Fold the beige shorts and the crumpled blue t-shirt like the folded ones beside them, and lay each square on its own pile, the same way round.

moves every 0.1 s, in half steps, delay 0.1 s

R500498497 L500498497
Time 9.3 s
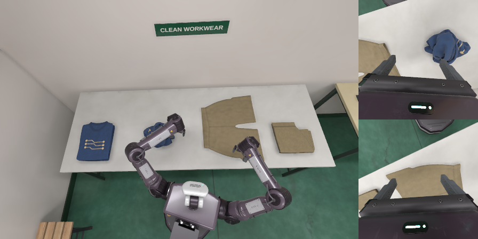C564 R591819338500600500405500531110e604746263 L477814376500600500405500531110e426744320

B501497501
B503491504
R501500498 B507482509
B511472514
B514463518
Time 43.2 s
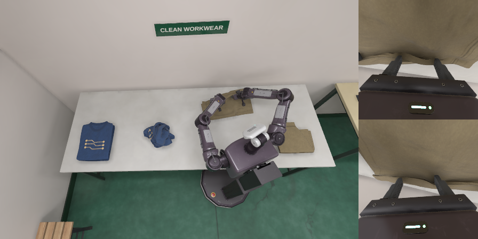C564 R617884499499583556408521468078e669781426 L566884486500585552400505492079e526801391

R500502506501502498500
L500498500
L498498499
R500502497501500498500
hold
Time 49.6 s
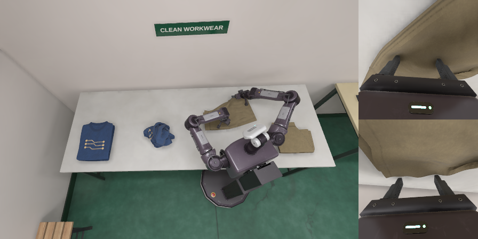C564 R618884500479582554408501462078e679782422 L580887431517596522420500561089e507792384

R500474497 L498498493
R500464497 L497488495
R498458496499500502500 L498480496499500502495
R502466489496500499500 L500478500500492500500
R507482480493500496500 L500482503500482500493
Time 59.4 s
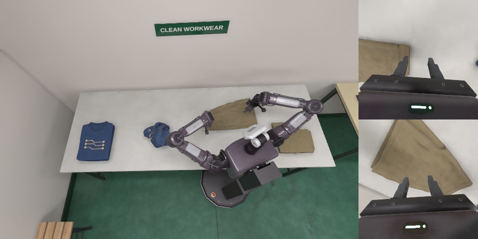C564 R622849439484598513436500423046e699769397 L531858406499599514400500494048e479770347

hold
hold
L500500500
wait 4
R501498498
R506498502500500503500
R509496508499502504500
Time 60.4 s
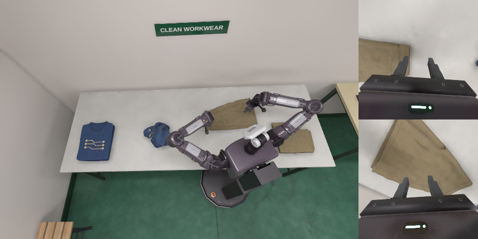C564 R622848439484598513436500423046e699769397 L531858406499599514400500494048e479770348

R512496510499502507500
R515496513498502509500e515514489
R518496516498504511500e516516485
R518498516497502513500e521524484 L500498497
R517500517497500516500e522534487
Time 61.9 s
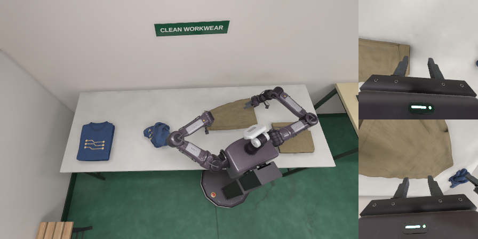C564 R622858452433574497460461417046e712807391 L531858406499599514400500494048e479770347

R414526489504470530500e459574544
R400524485506466529500e446570554
R390518477511460528500e436558559
R384514469513458525500e428542565
R382512462516456521500e421528564
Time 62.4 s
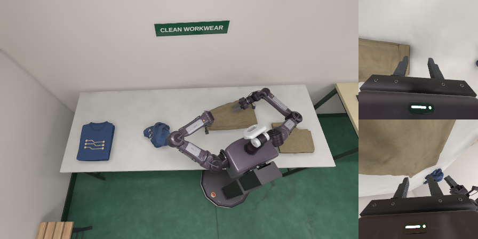C564 R596865449420554475502460408046e699826404 L531858406499599514400500494048e479770347

R385510456518454518500e413512568
R390508453521454515500e409496566
R397508451525452514500e401488563
R408510450529452509500e399474559
R420512452532452506500e400458552
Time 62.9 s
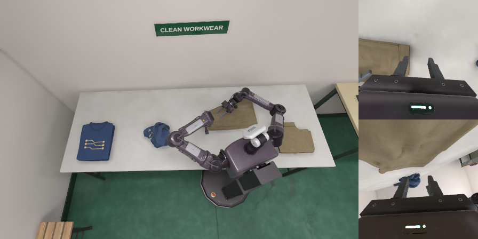C564 R565868437430550449549482415046e675828422 L531858406499599514400500494048e479770347

R433514461534452503500e401446542
R448516471535454499500e402440532
R462516483537458497500e408436524
R473514498538458496500e410430512
R484512510538460493500e414424502
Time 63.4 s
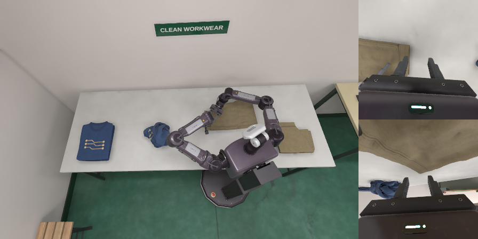C564 R549873429455568442582507443046e649814433 L530858406499599514400500494048e479770347

R492508522538464493500e425428496
R498502533538466493500e430430487
R504494538536468489500e432434484
R506488542535472487500e435440478
R508484543532476488500e440448475
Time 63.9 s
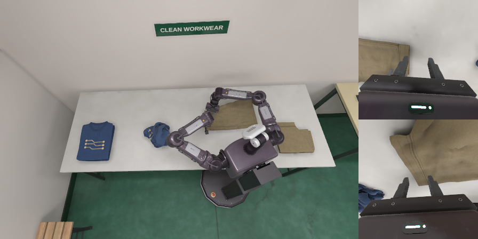C564 R547873438479589459597513479046e629794431 L530858406499599514400500494048e479771347

R510480543529478488500e447454473
R510476540526482488500e455458472
R510474538523484491500e460464473
R508474533521486491500
R508474528518490492500
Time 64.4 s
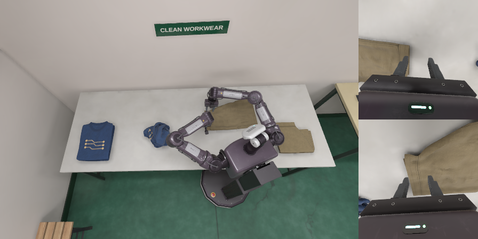C564 R549868450495598480600505500046e617780424 L530858406499599514400500494048e479771347

R507478522514492493500
R507484516510494495500
R506490508
R504496501503498500500
R503498500
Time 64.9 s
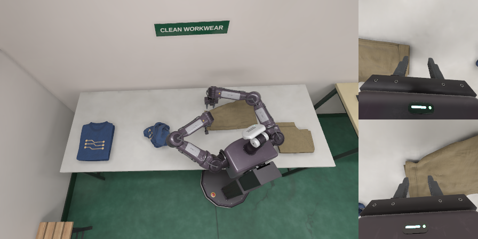C564 R550863455501599489600500506046e612776420 L530858406499599514400500494048e479771347

R501498498500500500500
hold
R503500497
R503502497 L510502501
R501502496 L520508507
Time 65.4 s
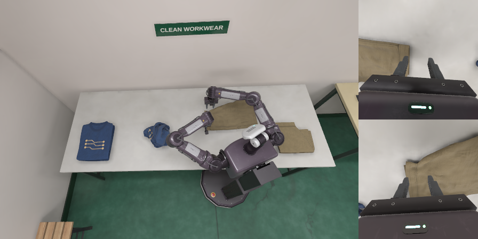C564 R550863455501599490600500506046e612776420 L530858406499599514400500494048e479771347

R501506493500502500500 L532516515498502499500
R498514490 L544524519
R498520490502502501500 L547530519499502502500
R498524490502502501500 L544534517499502502500e532506551
R499528492502504501500 L538536514500502500500e529510543
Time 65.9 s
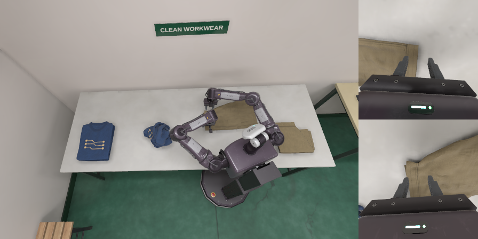C564 R549867453500600490600500505046e612777421 L540865411499599513400500496048e485772358

R499530492 L532538512498502499500
R499532492500502500500 L525540511498502499500
R498534493 L521542510
R501542493 L516546506500502500500
R504546493 L512548505
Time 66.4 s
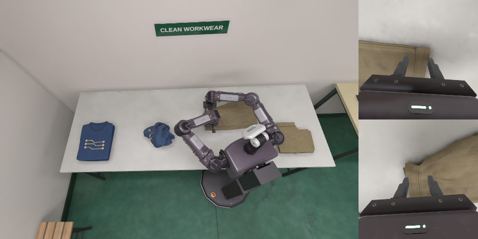C564 R548877452500600490600500503046e612782423 L547877414500599512400500497048e491777368

R502540494 L510540503
R501530496 L506530502e511512515
R503518497 L503516500e506506508
hold
hold
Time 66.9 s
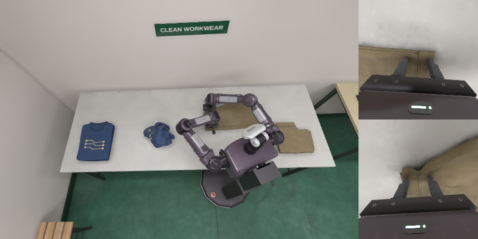C564 R548886451500600490600500503046e611788424 L549885416500599512400500498048e494781373

hold
hold
hold
R504498498 L504498498
hold
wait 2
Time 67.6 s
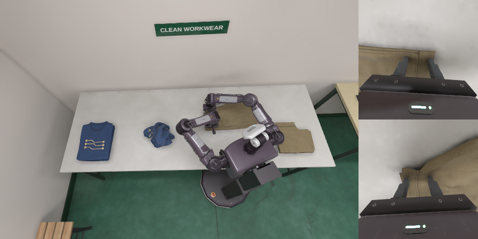C564 R548885451500600491600500503046e611788424 L549885415500599512400500498048e494782373

R503500497 L501500498
R503502497 L501502498
R503506497 L500504500
R503506497 L500504500
R503504497 L503504500
R503504497 L503504500
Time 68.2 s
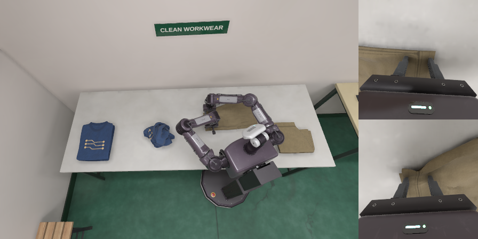C564 R548887451500600491600500503046e611788424 L549886416500599512400500498048e494782373

R503504497 L501504498
R503504497
R503504497501500498494 L501502498500500500491
R505504497 L503504500
R508506497500500500490 L506504500500500500490
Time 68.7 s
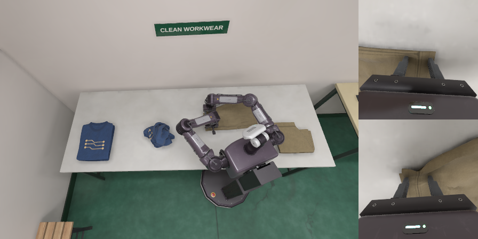C564 R548887451500600491600500503046e611788424 L549887416500599512400500498048e494783373

R510504498 L508502499
R510504498498500499492 L507504498500500500490
R510506498 L507504498500500500490
R510506498500502497495 L505506497500500500496
R510504498 L507506498
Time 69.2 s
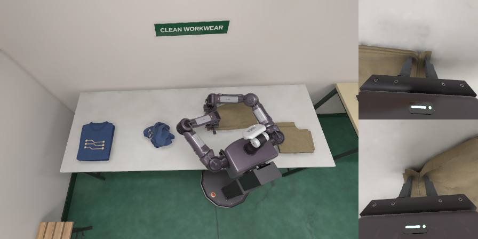C564 R549887450499600491600501503026e613788425 L551887416500599512400501497026e495783374

R510506498500500500493 L507506498499500502492
R511506499 L507504498
R511506499500500497494 L505504497500500500494
R508504499500500497500 L505504497
R508506499500500500495 L505506497498500499494
